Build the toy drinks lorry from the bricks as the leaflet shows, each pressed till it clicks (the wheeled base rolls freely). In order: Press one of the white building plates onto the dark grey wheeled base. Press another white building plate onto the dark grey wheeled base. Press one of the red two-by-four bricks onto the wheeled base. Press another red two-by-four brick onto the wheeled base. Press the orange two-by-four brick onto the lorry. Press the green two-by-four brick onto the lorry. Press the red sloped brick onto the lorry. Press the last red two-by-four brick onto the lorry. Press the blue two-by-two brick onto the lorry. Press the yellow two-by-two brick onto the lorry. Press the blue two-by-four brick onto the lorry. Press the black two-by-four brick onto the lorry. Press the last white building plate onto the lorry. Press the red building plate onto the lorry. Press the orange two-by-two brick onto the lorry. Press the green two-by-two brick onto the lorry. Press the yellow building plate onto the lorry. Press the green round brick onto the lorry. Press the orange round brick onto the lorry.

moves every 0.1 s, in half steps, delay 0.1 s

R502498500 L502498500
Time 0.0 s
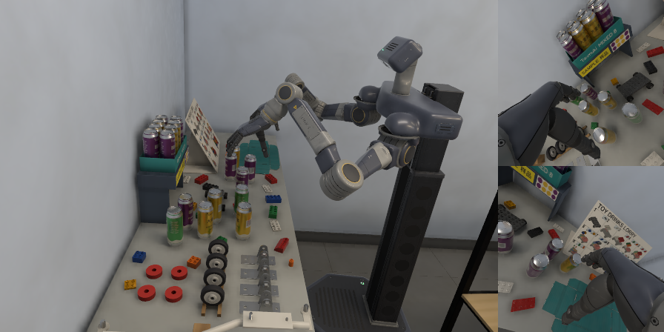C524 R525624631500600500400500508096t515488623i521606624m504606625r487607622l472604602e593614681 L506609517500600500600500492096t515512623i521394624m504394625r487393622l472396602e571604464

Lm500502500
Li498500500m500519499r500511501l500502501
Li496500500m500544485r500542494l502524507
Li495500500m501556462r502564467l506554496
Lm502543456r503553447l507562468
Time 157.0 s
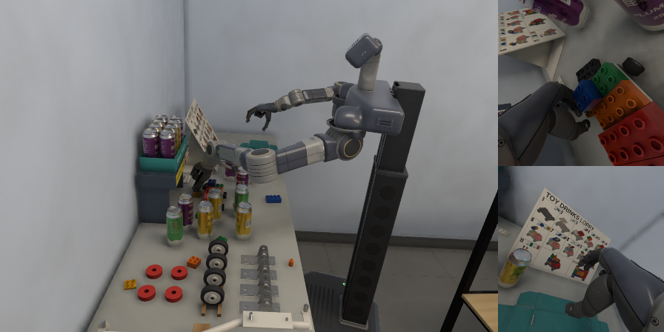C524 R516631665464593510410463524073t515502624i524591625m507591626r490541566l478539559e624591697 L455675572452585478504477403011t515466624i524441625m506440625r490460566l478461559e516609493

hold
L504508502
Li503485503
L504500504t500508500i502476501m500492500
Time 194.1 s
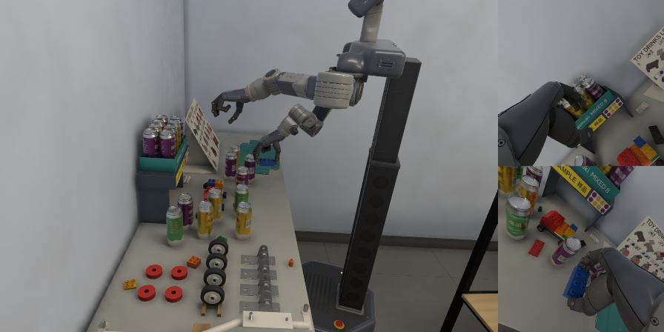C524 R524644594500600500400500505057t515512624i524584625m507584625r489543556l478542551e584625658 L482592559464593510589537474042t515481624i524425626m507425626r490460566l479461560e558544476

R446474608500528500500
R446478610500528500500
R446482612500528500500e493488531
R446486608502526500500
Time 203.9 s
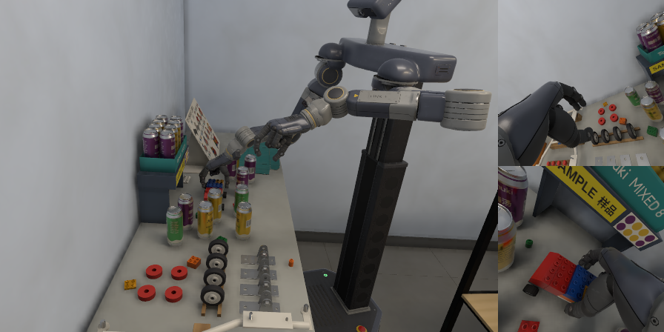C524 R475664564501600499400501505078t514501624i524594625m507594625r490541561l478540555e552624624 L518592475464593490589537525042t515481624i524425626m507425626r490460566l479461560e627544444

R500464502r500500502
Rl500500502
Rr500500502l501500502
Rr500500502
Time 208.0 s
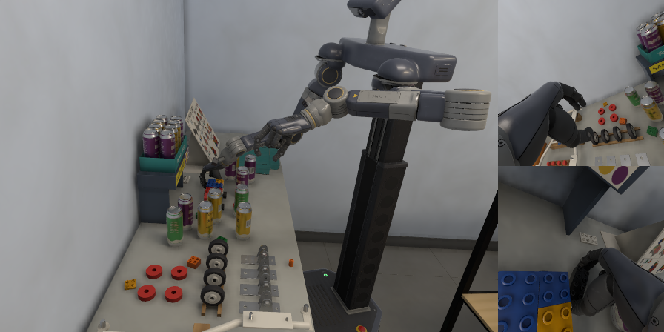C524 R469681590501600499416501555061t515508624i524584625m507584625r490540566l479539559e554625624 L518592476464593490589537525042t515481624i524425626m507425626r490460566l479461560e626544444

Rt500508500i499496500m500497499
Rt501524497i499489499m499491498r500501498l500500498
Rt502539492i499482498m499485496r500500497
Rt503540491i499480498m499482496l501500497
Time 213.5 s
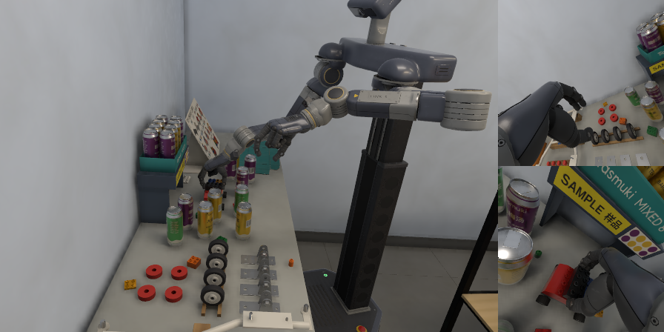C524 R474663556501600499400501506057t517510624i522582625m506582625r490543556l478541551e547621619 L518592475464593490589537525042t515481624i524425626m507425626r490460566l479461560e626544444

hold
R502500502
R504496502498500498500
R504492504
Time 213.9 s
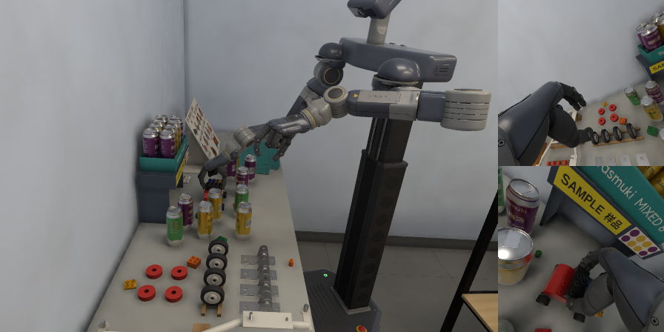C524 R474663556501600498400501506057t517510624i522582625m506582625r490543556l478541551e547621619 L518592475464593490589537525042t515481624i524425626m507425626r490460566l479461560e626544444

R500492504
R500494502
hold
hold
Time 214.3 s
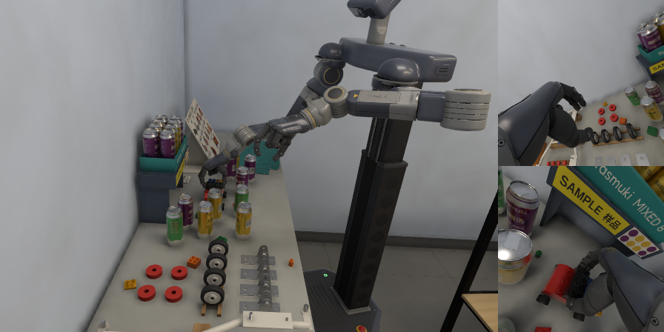C524 R474662556502600498400502506057t517510624i522582625m506582625r490543556l478541551e547621619 L518592475464593490589537525042t515481624i524425626m507425626r490460566l479461560e626544444

hold
R500502504498496500500
R501502506498490502500
R503502506498492502500
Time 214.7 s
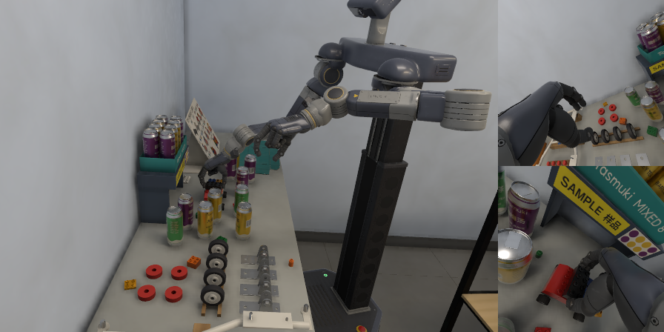C524 R474662557501600497400501502057t517510624i522582625m506582625r490543556l478541551e548622620 L518592475464593490589537525042t515481624i524425626m507425626r490460566l479461560e626544444

R502502504
R502504502
R502504502
R504504502
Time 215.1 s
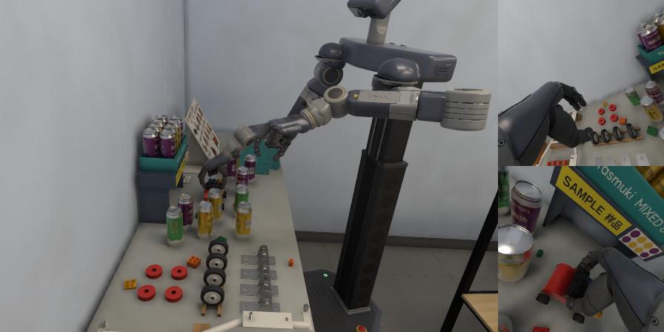C524 R474663557501600497400501501057t517510624i522582625m506582625r490543556l478541551e548622621 L518592475464593490589537525042t515481624i524425626m507425626r490460566l479461560e626544444

hold
R502502502
R502502500
R500502502
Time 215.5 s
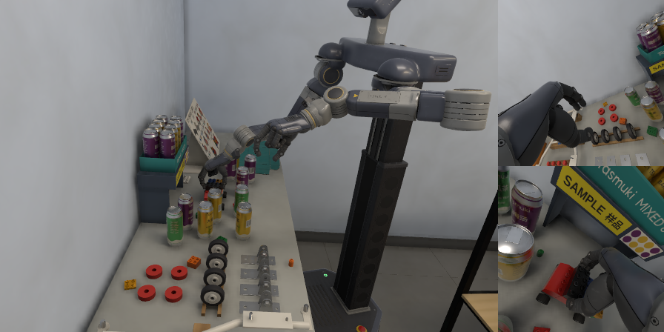C524 R474663557501600497400501501057t517510624i522583625m506582625r490543556l478541551e548622621 L518592475464593490589537525042t515481624i524425626m507425626r490460566l479461560e626544444

hold
hold
R502504504
R502508504
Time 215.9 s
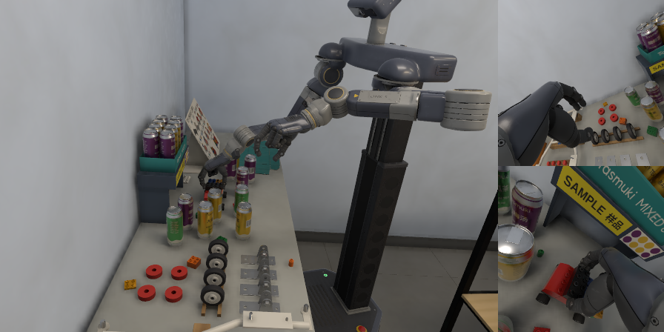C524 R474663557501600497400501501057t517510624i522582625m506582625r490543556l478541551e549622621 L518592475464593490589537525042t515481624i524425626m507425626r490460566l479461560e626544444

R505512506500500498500
R505516506
R507522505502502496500t502541490i500479497m500480495
R507526505
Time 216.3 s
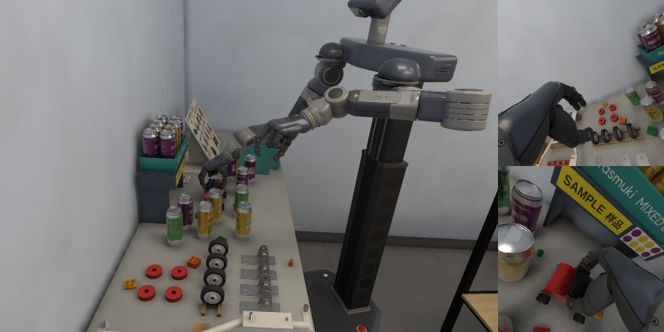C524 R474663557501600496400501501057t517510624i523583625m506582625r490543556l478541551e549622621 L519592476464593490589537525042t515481624i524425626m507425626r490460566l479461560e626544444

R509530505
R511534505504500496500
R511534505
R511532507
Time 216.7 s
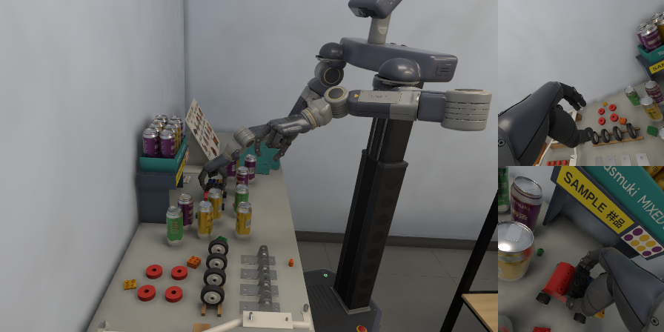C524 R474664557501600497400501501057t517510624i524583625m506582625r490543556l478541551e549622620 L519592475464593490589537525042t515481624i524425626m507425626r490460566l479461560e626544444

R500500502500500500500
R500500502500500498500
hold
R502502504
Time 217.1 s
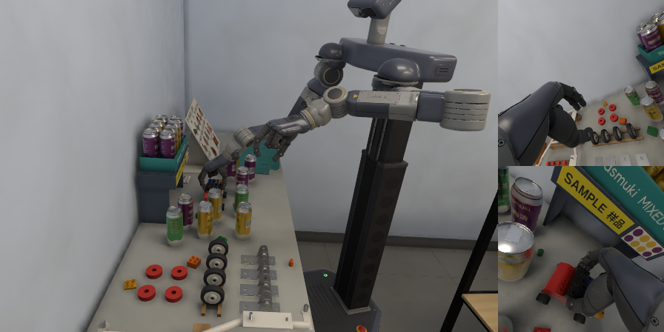C524 R474664557501600497400501501057t517510624i524582625m506582625r490543556l478541551e549622620 L518592475464593490589537525042t515481624i524425626m507425626r490460566l479461560e626544444

hold
hold
hold
hold
R504504504t501528496i499486499m500488498
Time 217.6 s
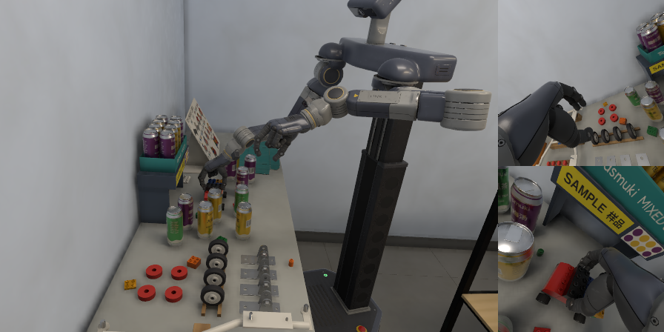C524 R474664557501600497400501501057t517510624i524582625m506582625r490543556l478541551e549622620 L518592475464593490589537525042t515481624i524425626m507425626r490460566l479461560e626544444

R504506504t500507500i500497500m500497500
R502502502t500499500i500501500m500501500
R502498502t500498500i500502500m500502500
R502496502t500497500i500503500m500503500
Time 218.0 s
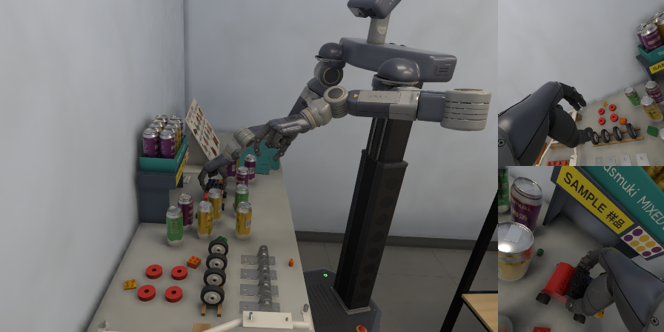C524 R474664557502600497400502501061t517508624i524585625m507584625r490543556l478541551e549622620 L518592475464593490589537525042t515481624i524425626m507425626r490460566l479461560e626544444

R502494502t500494499i500505500m500504500r500499501l500500501
Rt499492500i500509500m500509500r500498503
R502492504t499495500i500506500m500506500r500499503l501498505
R500484504t499499500i500501500m500502500r500498506l501499503
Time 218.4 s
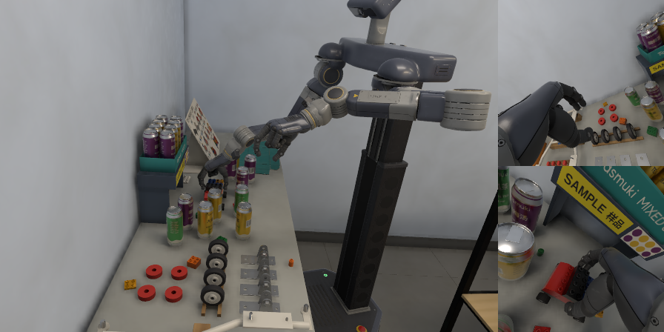C524 R475663557502600497400502501076t516500624i524593625m507592625r490541558l478541553e549622620 L518592475464593490589537525042t515481624i524425626m507425626r490460566l479461560e627544444

R500474502t499502500r500500504l501497504
R500468502r500499503l501498503
R502468502r500500502
R502478502r500500502l501500502
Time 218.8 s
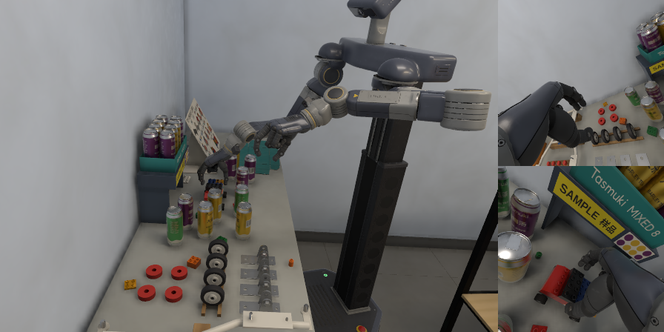C524 R474657557502600497400502501073t515502624i524591625m507591625r490540563l479538557e547622620 L518592475464593490589537525042t515481624i524425626m507425626r490460566l479461560e626544444

Rr500500502
Rr500500502
Rl500501501
R500496502r500500501
R500474502
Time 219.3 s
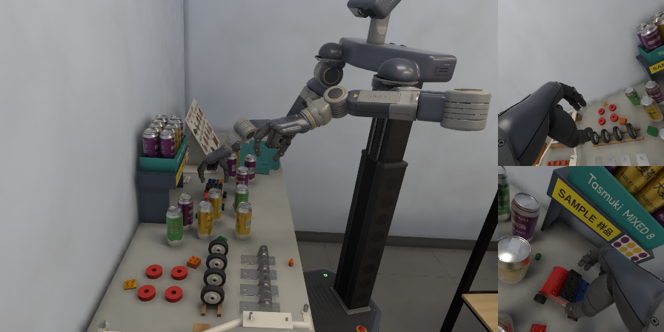C524 R474656557502600497400502501073t515502624i524591625m507591625r490541565l479539559e547621620 L518592475464593490589537525042t515481624i524425626m507425626r490460566l479461560e626544444

R502450502
R502442502
R502448502
R500468502
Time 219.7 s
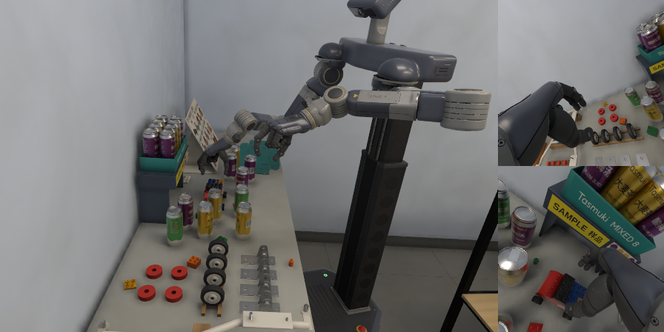C524 R474644557502600497400502501073t515502624i524591625m507591625r490541566l479539559e543619619 L518592475464593490589537525042t515481624i524425626m507425626r490460566l479461560e626544444

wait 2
R502500504
hold
Rt500499500i499503500m499495499
Rt500494500i496507500m498478491
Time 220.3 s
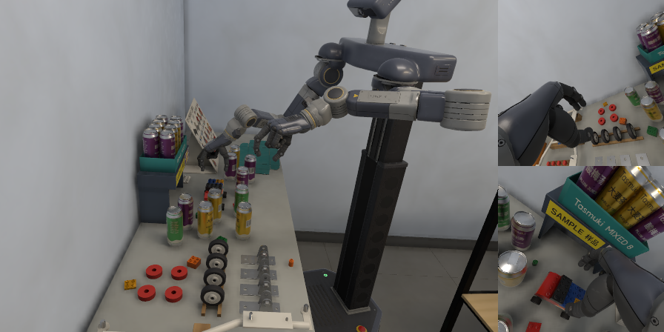C524 R474643557502600497400502501073t515502624i524591625m507591625r490541566l479539559e543619619 L518592475464593490589537525042t515481624i524425626m507425626r490460566l479461560e626544444

Rt500489500i494512500m499457470
Rt500487499i493511499m500460455
Ri495508498
Ri497503499m501493480
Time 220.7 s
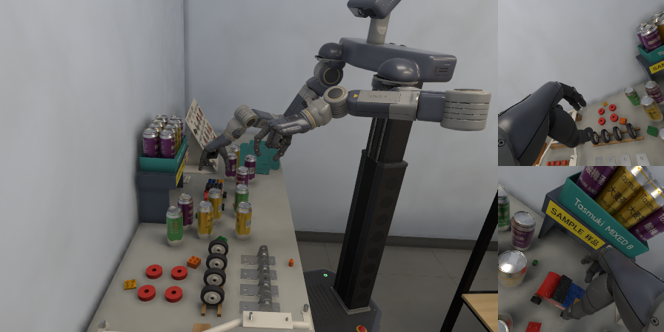C524 R474643557502600497400502501070t515490624i517604625m506546589r490541566l479539559e543619619 L518592475464593490589537525042t515481624i524425626m507425626r490460566l479461560e626544444

Rm500498493
Rm500500495
R502494502t500503501i500496501
R500468502t500511501i500489501e482486502
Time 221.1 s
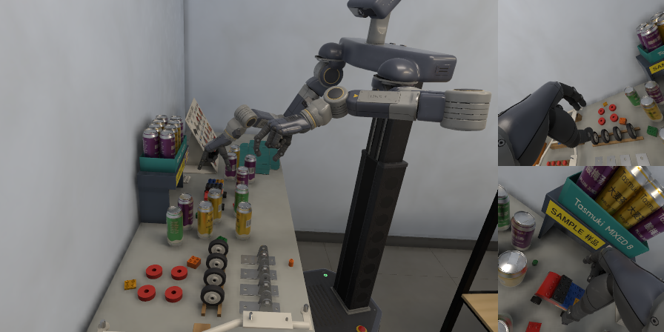C524 R474643557502600497400502501071t515488623i515605624m506543575r490541566l479539559e543619619 L518592475464593490589537525042t515481624i524425626m507425626r490460566l479461560e626544444

R500436502i500489501
R500408504t500512500i500487495
R500388502t500509496i500487488
R498380504t500511490i500486483
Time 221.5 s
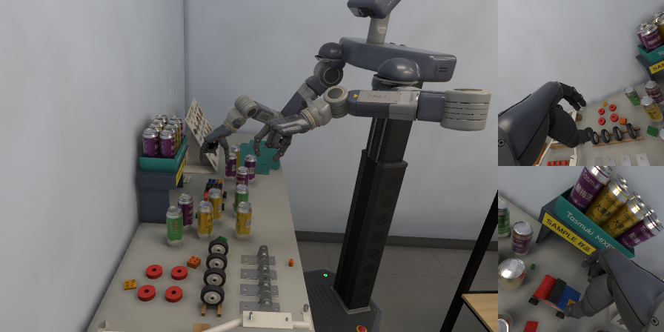C524 R474628557501600497400501501050t515501624i515589623m506544574r490541566l479539559e535612617 L518592475464593490589537525042t515481624i524425626m507425626r490460566l479461560e626544444

R495380511t501513483i501489487e442440485
R488384523i501490494
R477388536t501511491i501490499
R465402554502502500500t501511497i501495500
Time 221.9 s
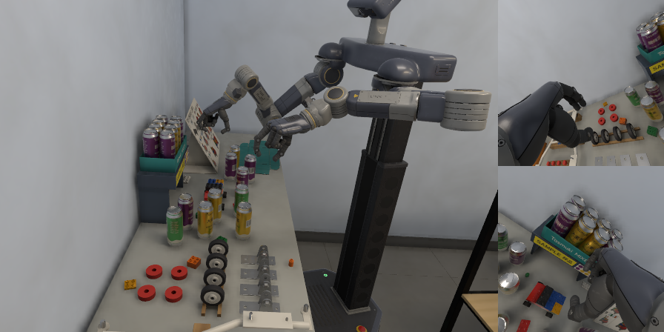C524 R472602560501600497400501501028t516515608i516574608m506544574r490541566l479539559e523599615 L518592475464593490589537525042t515481624i524425626m507425626r490460566l479461560e627544444

R452420571t501510499i501494500
R444450586t500502499i501497498
R437480594t500504498i502491496m500500498r500500498l500500499
R437516594500502502500t500499500i500498500m501500500r500500501l500500501e503500554
